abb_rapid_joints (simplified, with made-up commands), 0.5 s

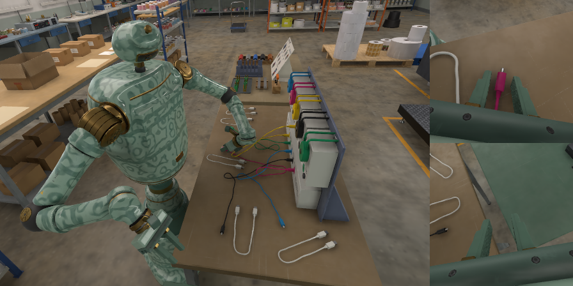R joints -28 48 26 139 64 -82 46, 369 -397 1022, 67 0 -75, 1 -100 1, 32. L joints 45 46 -76 100 140 -149 -83, 242 292 876, -68 26 -69, 36 93 0, 32. Torso joints 408. Base. Camera 653 -685 1674, -35 73 -58, 92 40 -5
T_ROB_R: MoveAbsJ [-27.6,48.1,26.0,139.1,64.1,-81.6,46.1], v10, fine, tool0;
T_ROB_R: g_MoveTo 31.8;
T_ROB_L: MoveAbsJ [45.2,46.1,-75.9,99.6,140.4,-149.1,-83.4], v10, fine, tool0;
T_ROB_L: g_MoveTo 32.5;
Set_torso [408.5];
Set_base [0.0,0.0,0.0];

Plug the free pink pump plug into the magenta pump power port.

T_ROB_L: MoveAbsJ [45.2,46.1,-75.9,99.5,140.3,-149.1,-83.4], v10, fine, tool0;
T_ROB_L: g_MoveTo 0.5;
Set_base [0.1,0.1,0.0];
